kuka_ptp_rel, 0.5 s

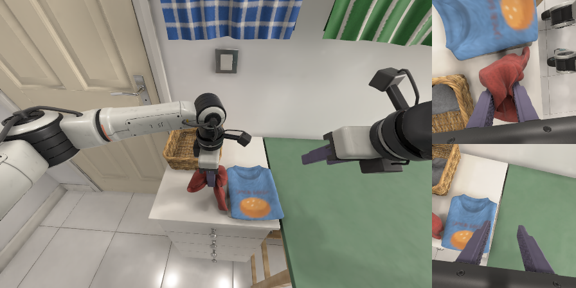R joints 92 72 -73 143 -103 91 70, 401 -255 1042, 50 0 -87, 0 -100 0, 51. L joints 82 15 -88 92 -98 90 -17, 440 13 897, 0 0 -100, -100 7 0, 29. Torso joints 372. Base. Head 0 45. Camera 151 0 1344, 71 0 -71, 0 -100 0

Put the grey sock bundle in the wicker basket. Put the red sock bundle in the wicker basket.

R: PTP_REL {A1 0.00, A2 0.09, A3 0.02, A4 0.04, A5 0.02, A6 -0.04, A7 -0.04}
L: PTP_REL {A1 -1.70, A2 6.56, A3 -1.07, A4 2.63, A5 -1.47, A6 -2.08, A7 -3.71}
L: GRIP(27.5)
